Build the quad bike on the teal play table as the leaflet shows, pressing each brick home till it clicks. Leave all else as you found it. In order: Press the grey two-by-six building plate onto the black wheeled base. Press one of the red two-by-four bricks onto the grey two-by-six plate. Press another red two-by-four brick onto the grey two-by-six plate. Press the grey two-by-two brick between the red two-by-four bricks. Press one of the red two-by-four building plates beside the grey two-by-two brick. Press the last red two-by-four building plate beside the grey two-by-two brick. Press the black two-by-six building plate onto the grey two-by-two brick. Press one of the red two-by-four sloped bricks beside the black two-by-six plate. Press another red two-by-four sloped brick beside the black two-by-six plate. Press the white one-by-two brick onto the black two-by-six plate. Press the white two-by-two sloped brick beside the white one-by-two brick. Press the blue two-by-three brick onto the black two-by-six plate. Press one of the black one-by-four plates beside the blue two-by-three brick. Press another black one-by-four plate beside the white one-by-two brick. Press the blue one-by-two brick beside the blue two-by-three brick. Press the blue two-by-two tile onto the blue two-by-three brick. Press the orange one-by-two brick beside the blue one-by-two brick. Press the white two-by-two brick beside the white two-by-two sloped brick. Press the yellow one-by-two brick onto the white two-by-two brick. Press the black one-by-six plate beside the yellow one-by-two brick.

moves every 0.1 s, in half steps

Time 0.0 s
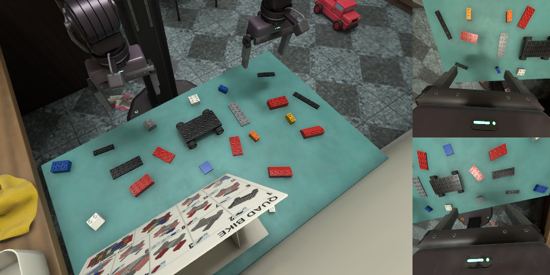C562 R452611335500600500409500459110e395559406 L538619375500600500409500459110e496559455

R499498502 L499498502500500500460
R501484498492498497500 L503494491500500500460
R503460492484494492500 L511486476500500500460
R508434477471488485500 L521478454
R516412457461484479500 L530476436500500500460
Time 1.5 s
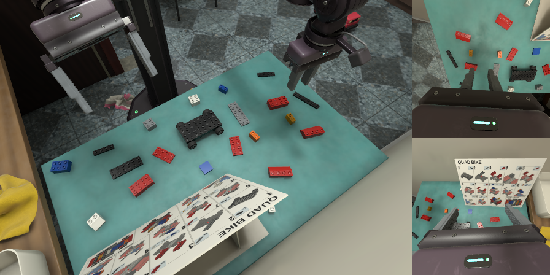C562 R463573308542573447422500438110e396559413 L553610343500600500409500459031e512552423

hold
hold
hold
R499498504 L499498504
hold
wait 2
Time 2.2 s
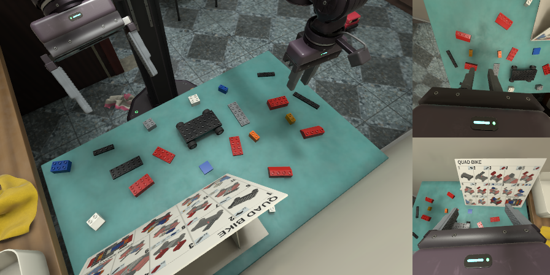C562 R463573308542573447422500438110e396559413 L553610343500600500409500459031e512552424

B501499501
B506496504
B516492509
B527486515
B535481519
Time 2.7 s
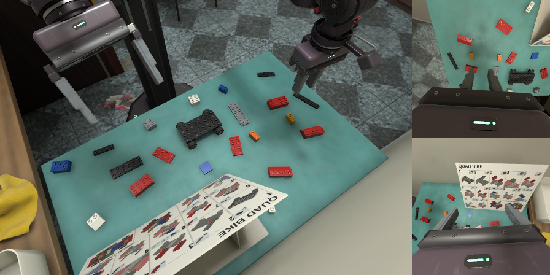C562 R468572301544573448424499435110e397559404 L556610338500600500410500456031e512552418

B541478523
B544477524
B543478524
B540479523
B533482520
